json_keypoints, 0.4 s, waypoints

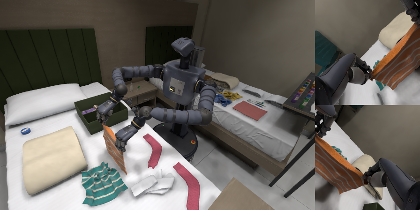R 682 -156 828, 20 -11 -97, 98 -2 20, 0, tips 14 49 122, 22 49 125, 2 51 127, -12 47 121, -28 49 109. L 730 51 811, 23 2 -97, -91 36 -20, 0, tips 16 -38 125, 22 -53 126, 4 -50 126, -12 -47 122, -27 -48 109. Base. Camera 1055 478 1437, -68 -47 -56, -60 79 7
{"right": {"points": [658.2, -143.3, 944.3, 672.5, -156.3, 825.5, 692.1, -156.7, 829.6], "thumb": [14.0, 49.1, 122.0], "index": [22.2, 49.0, 125.3], "middle": [2.0, 50.6, 126.8], "ring": [-12.2, 46.6, 121.3], "little": [-27.9, 49.1, 109.3]}, "left": {"points": [702.8, 48.2, 927.6, 720.9, 54.6, 808.7, 739.2, 47.4, 812.7], "thumb": [16.1, -38.0, 124.7], "index": [21.9, -52.7, 126.2], "middle": [4.1, -50.3, 126.0], "ring": [-12.4, -47.4, 122.1], "little": [-27.1, -48.4, 109.0]}, "base": [0.0, 0.0, 0.000]}

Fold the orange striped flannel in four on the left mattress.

{"right": {"points": [653.6, -142.8, 928.1, 668.0, -155.9, 809.3, 687.6, -156.3, 813.4], "thumb": [20.6, 81.7, 101.2], "index": [17.8, 25.3, 112.9], "middle": [5.4, 36.5, 118.6], "ring": [-12.2, 46.7, 121.3]}, "left": {"points": [698.1, 49.5, 910.8, 716.4, 56.0, 792.0, 734.6, 48.8, 796.1], "thumb": [20.9, -79.4, 100.9], "index": [18.8, -28.3, 113.8], "middle": [5.1, -36.5, 118.0], "ring": [-12.4, -47.3, 122.1], "little": [-27.5, -49.1, 108.9]}, "base": [0.1, 0.0, 0.000]}
